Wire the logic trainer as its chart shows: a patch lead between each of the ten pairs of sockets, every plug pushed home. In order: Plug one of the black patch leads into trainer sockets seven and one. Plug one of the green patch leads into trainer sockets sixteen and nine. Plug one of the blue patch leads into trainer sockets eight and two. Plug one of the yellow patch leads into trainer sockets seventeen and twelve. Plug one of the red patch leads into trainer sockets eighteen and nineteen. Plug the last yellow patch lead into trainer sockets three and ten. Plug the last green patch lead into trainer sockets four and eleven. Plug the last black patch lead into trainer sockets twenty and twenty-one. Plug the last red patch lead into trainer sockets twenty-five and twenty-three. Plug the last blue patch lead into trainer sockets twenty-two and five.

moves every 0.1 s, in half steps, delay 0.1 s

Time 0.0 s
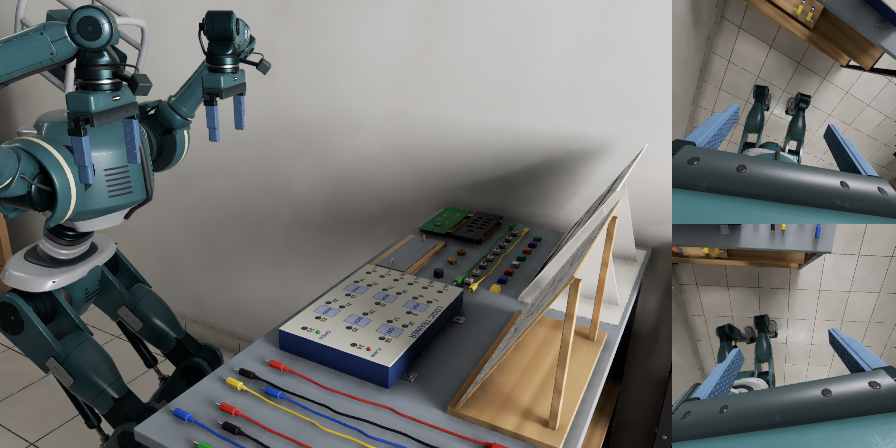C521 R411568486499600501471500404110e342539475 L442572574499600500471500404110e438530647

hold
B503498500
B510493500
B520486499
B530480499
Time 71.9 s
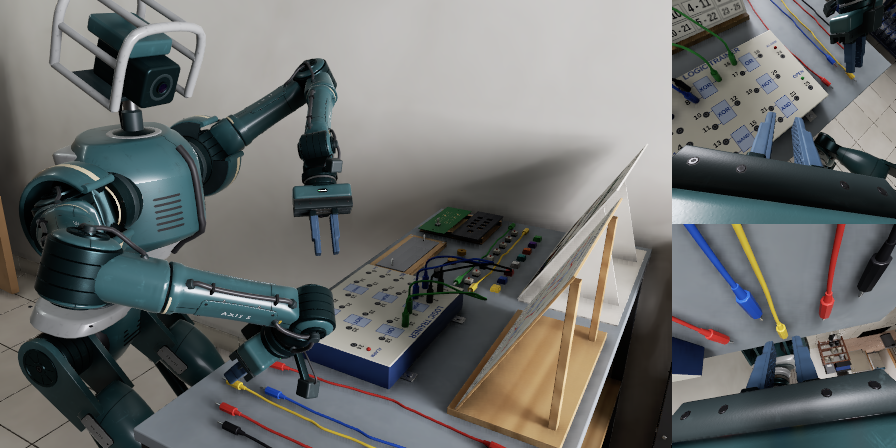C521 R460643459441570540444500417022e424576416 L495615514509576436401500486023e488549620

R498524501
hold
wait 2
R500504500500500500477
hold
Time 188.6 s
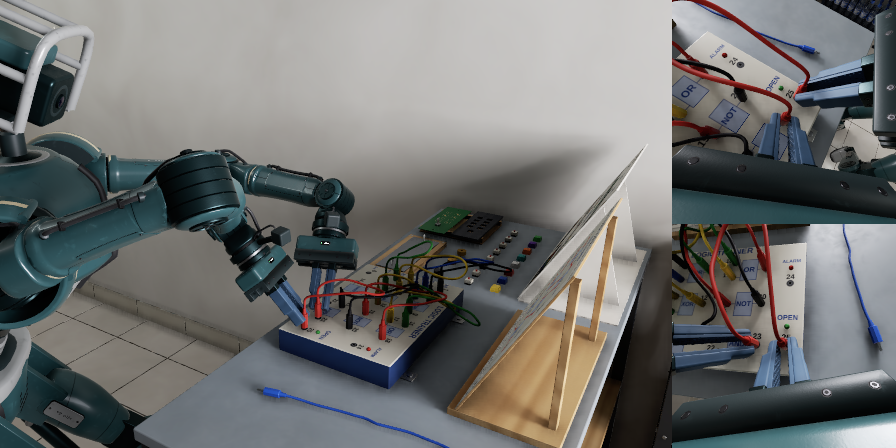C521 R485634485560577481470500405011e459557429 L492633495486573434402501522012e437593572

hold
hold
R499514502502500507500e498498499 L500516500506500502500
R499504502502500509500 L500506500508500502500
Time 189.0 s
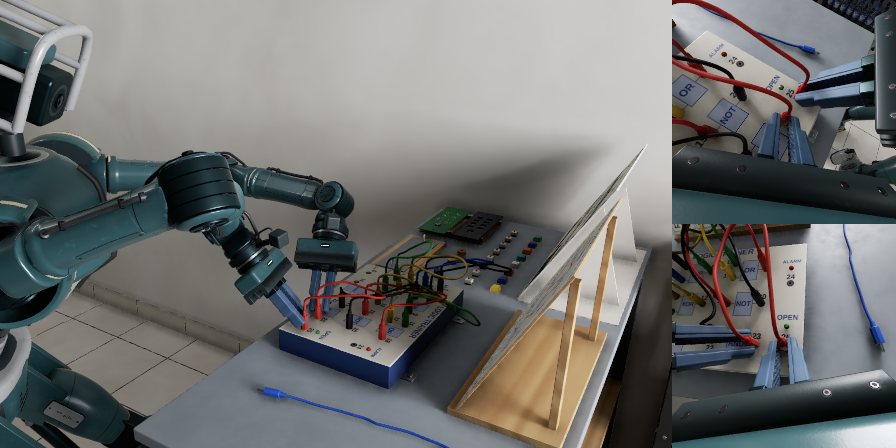C521 R486635485562576481470500405011e459557430 L492634495486572432402501522012e437594572

R499498502 L500500500
R499496502 L500496500
R499494502
hold
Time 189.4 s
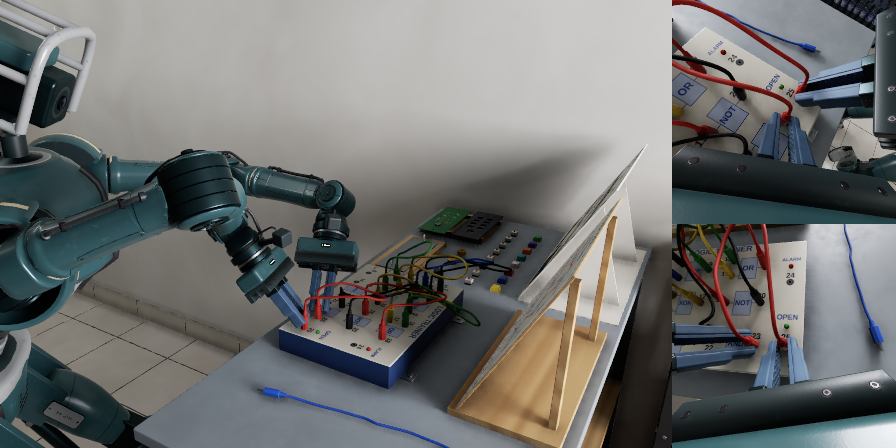C521 R486635485559578481470500405011e458556429 L492634495485574434402500522012e437593572

hold
R499494502501500498511 L499496502501500498511
hold
hold
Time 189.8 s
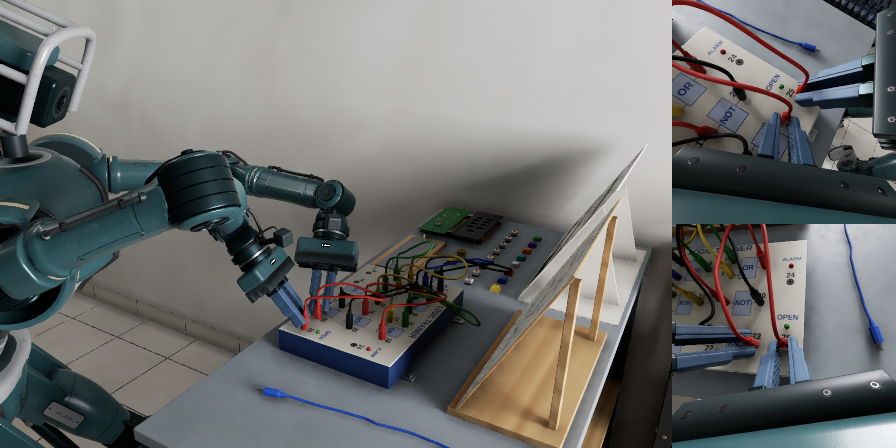C521 R486634485559578481470500405016e458556429 L492634495485575435402500522012e437593572

hold
R492494500501500502500 L502494507
R479476501 L505478520500498500500e499482510
R470456496502502509500 L507460537500494500500e493474527
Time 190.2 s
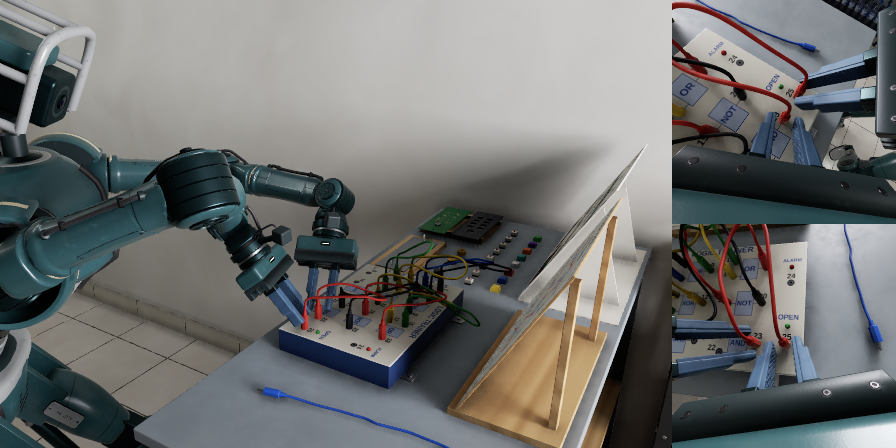C521 R485633485559579482470500405022e458555429 L492633496486575435402500522023e437593572

R464446489507504520500 L505448551500490500500e487472542
R467448475509506527500 L506442557500482500500
R476460465510508532500 L503444559500472500500
R485476461512508534500 L501452554502468501500
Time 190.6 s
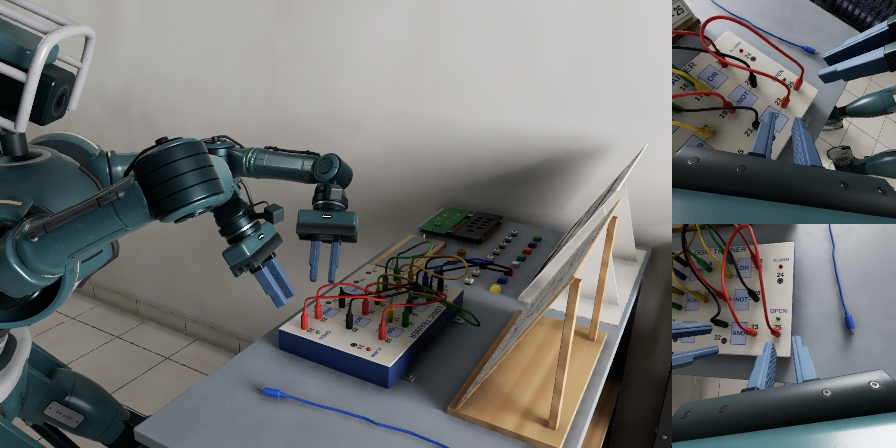C521 R478622483548586484467500406022e454551420 L493622506492575434401500513023e435586581

R494486459514508535500 L499462545502466501500e469468554
R499494456514508535500 L495472534502466501500e467468549
R499500454514508535500 L493480527500466500500
R502506453514508533500 L494486523500466500500
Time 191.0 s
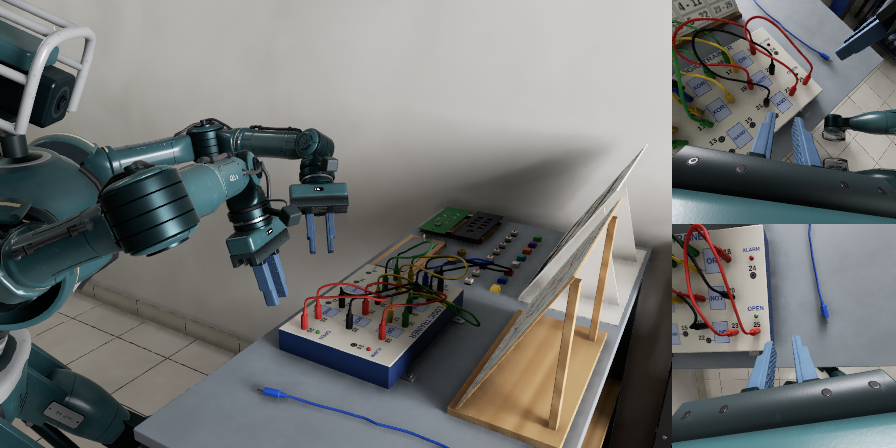C521 R476618474523597491461500408022e450555405 L493613516508576435401500487023e427580594

R506514454515506531500 L493494519500466500500
R508518454514506533500 L495504513502466501500
R508522454514508533500e486530465 L496514509501466502500
R510526455515508531500e487528470 L497516505501474502500
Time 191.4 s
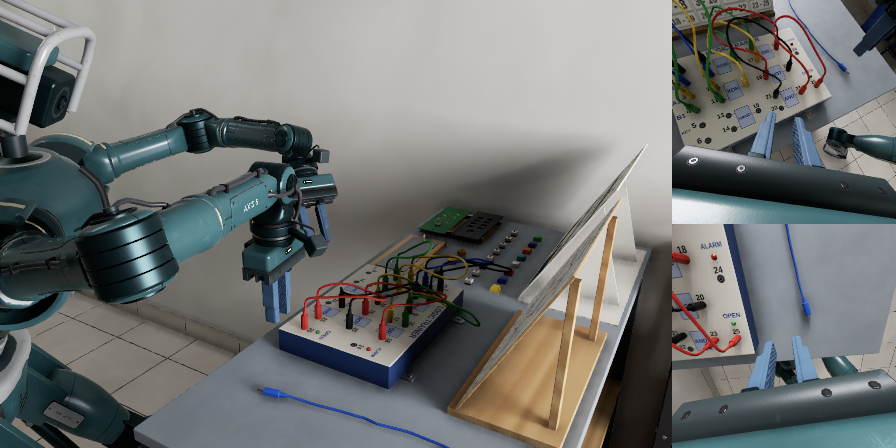C521 R477621464497600502457500410022e446564394 L491612520525576440408500461023e421576601

R512528455517508531500 L497508503500488500500
R511532459517508531500 L500502500
R510534463517508531500
R508536469517508529500
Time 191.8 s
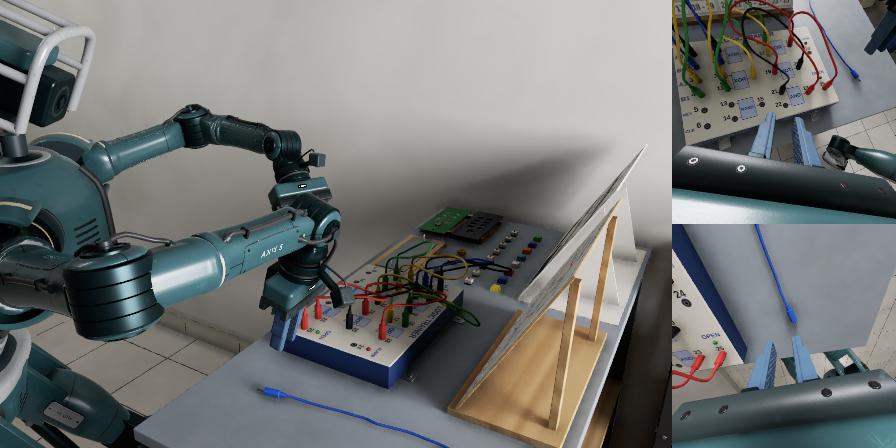C521 R479627454474595515451500413022e444571389 L491614521532576444413500451023e419574603

R506536477518506527500
R504528486513504520500
R502514494506502510500
hold
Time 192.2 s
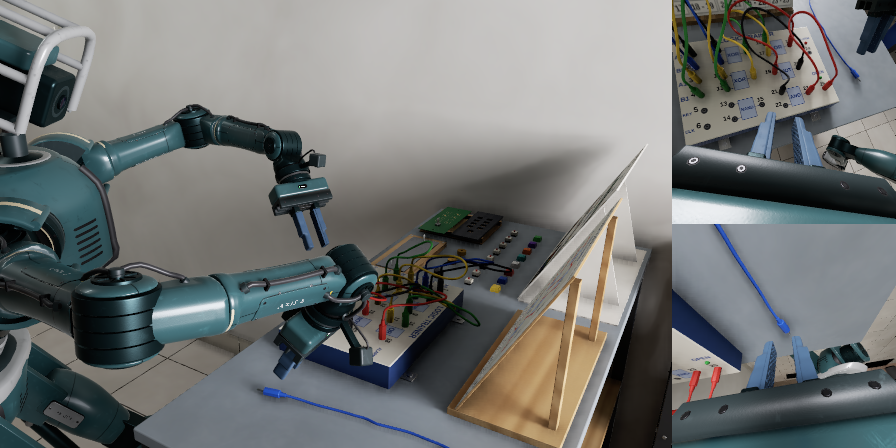C521 R480634449456585528447501415022e445577388 L491614521532576444413500451023e419574603

hold
R492506506504490507500
R485516511508482517500
R482522514510478519500
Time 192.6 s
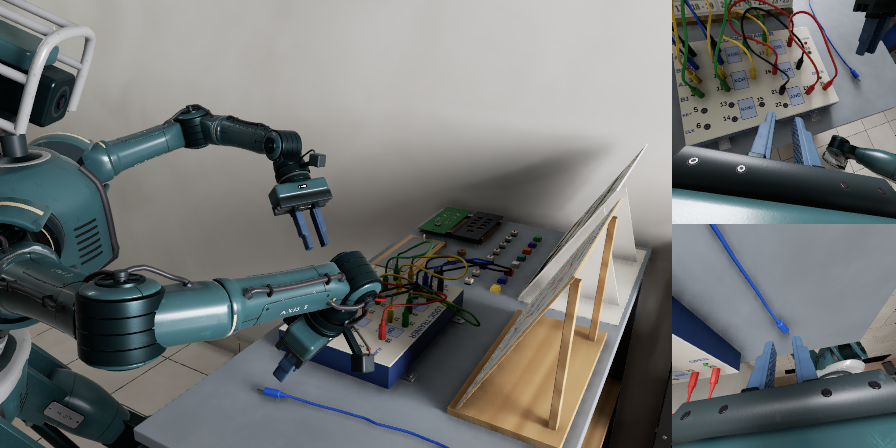C521 R480635449452583529449501414022e446578389 L491614521532576444413500451023e419574603

R482524514510478519500
R482530512509480521500
R483538510507484520500
R488538507505490514500e518516525
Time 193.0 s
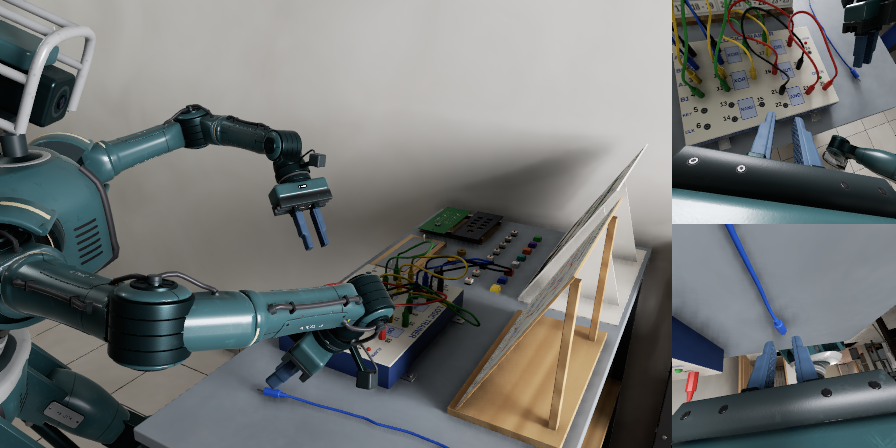C521 R476640452436572525463500407022e452583395 L491614521532576444413500451023e419574603

R493532502502496507500e512514516
R498518501501498502500e504506507
Re501500502
R500504500
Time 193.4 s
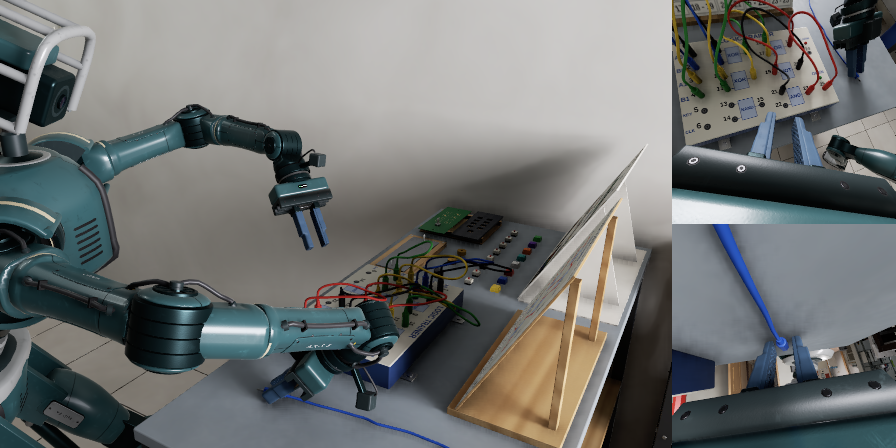C521 R474646453429567524468500405022e454586399 L491614521532576444413500451023e419574603

hold
R500504500500502500478
hold
hold
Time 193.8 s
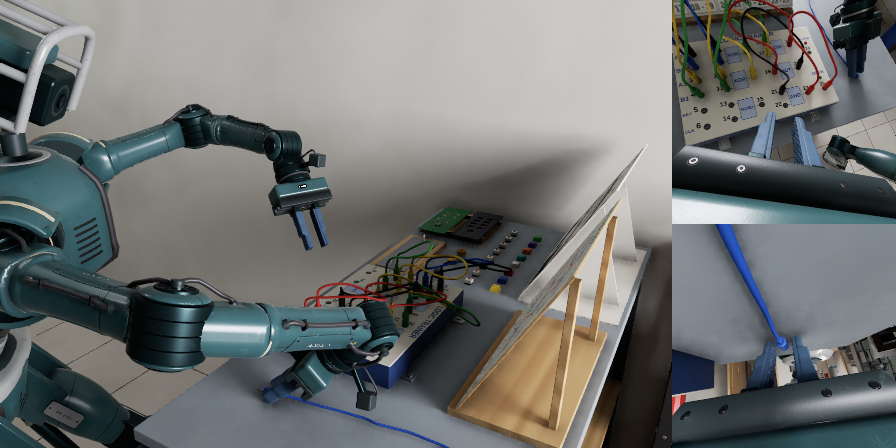C521 R474646453429566524468500405022e454586399 L491614521532576444413500451023e419574603

R501504504501500498500
R501500504
R499478502499500496500
R499452502498502491500
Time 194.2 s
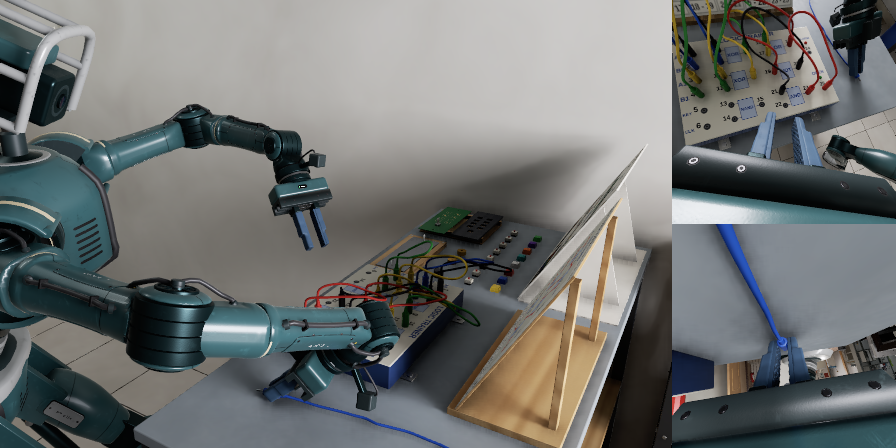C521 R474646453429566523469500405011e454586399 L491614521532576444413500451023e419574603

R500436500494502482500
R500432500491500473500
R500430500490500468500
R500430500488500466500
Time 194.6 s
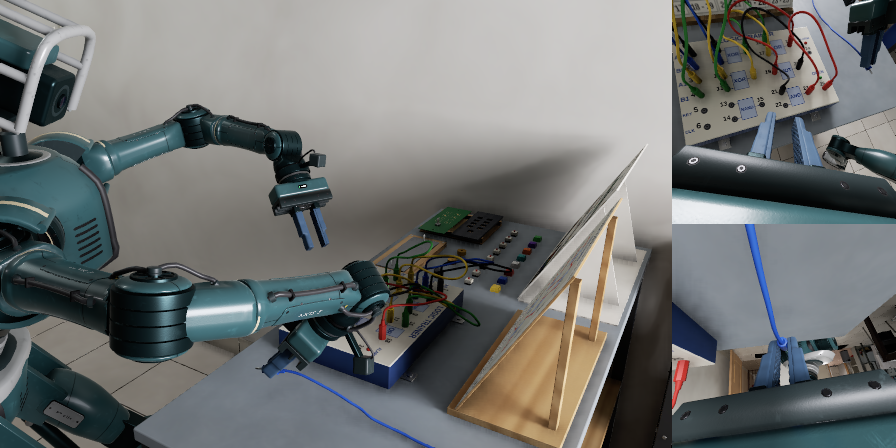C521 R474634453439576521468500405011e450579394 L491614521532576444413500451023e419574603

R500432500488500466500e473452483
R499432502488500466500e476456488
R499432502488500466500e476462488
R500432500487500464500
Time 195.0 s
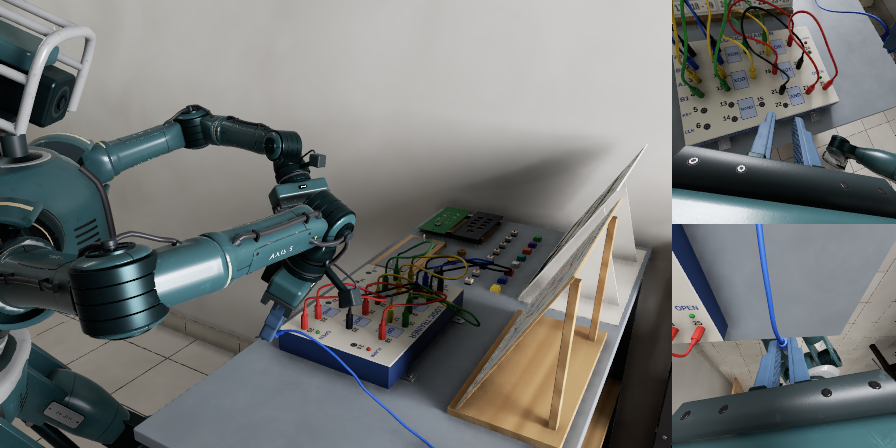C521 R474619453462591513468500405011e445569390 L491614521532576444413500451023e419574603

R502436501487500464500
R505442497488500466500
R519448484488498466500
R536454472488498466500
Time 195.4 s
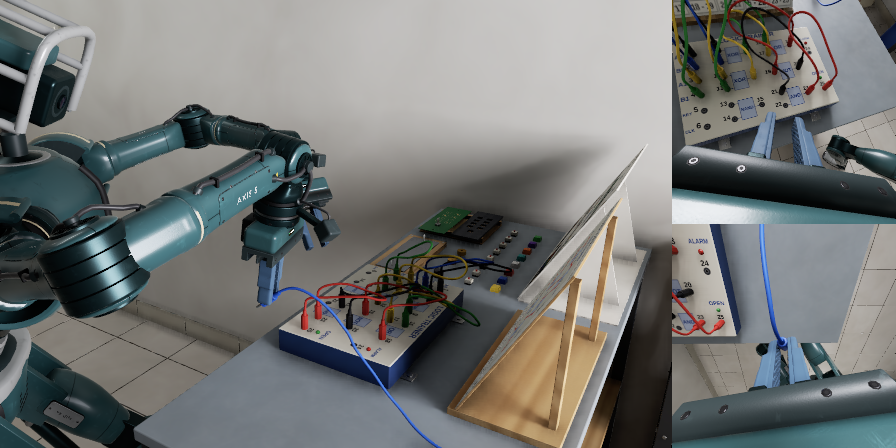C521 R474605453489599504468500405011e440562388 L491614521532576444413500451023e419574603

R556462459488496466500
R572472446488494466500
R577478441489492464500e482504483
R578480440489492464500e480506480
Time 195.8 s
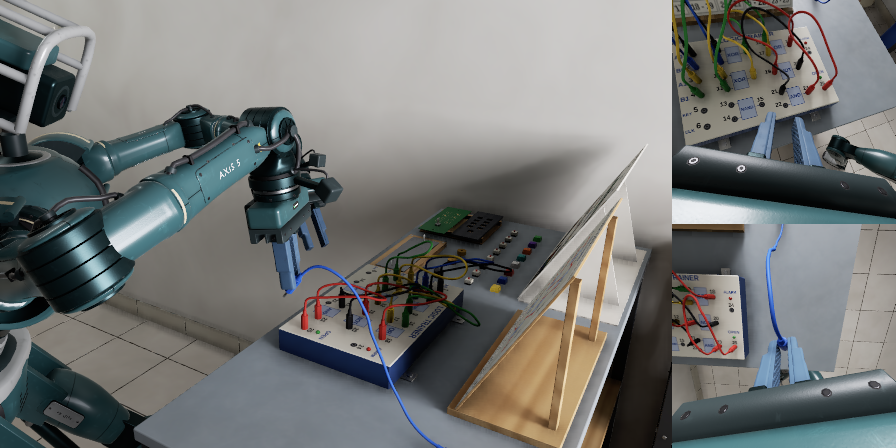C521 R486596444515599495471500404011e437560386 L491614521532576444413500451023e419574603

R578476438491490465500e481512478
R580472438491488465500
R580470438492488467500
R578468438495490472500
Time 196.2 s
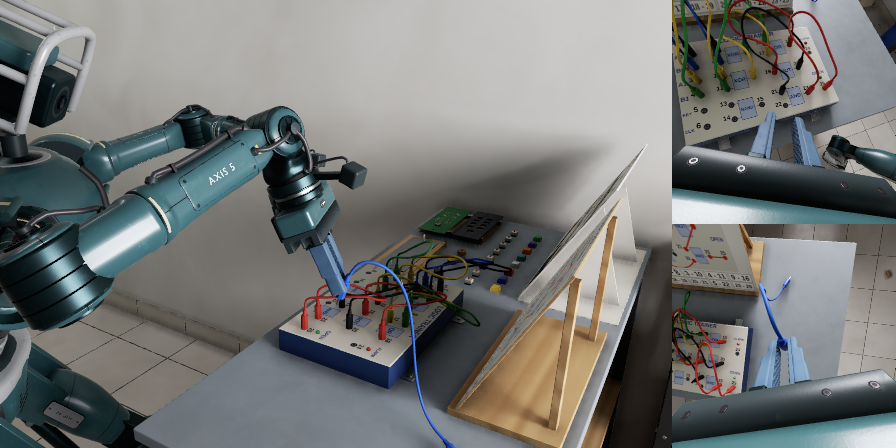C521 R504591431541591491479500402011e433562382 L491614521532576444413500451023e419574603

R571470440496490483500
R562468446498488491500
R545448460499488496500e505482512
R528432472501488498500
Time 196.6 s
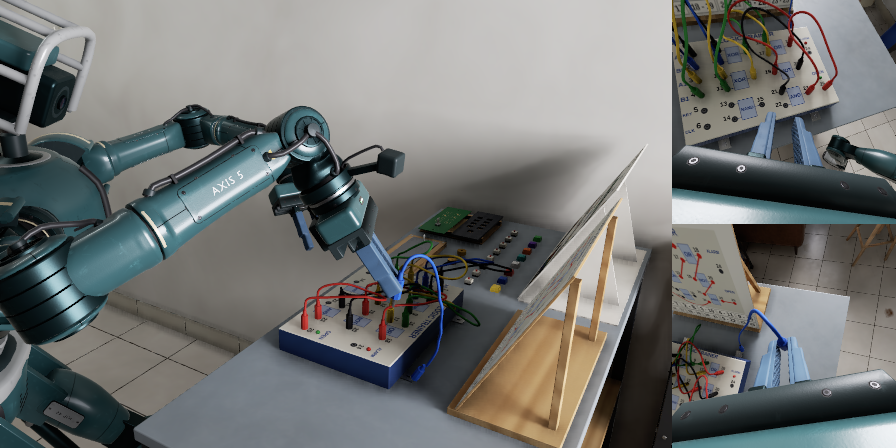C521 R520584418554584493488500401011e433564381 L491614521532576444413500451023e419574603

R514436485501488498500
R504450491500488500500
R501444496500488500500 L500500500
R498432501500490500500
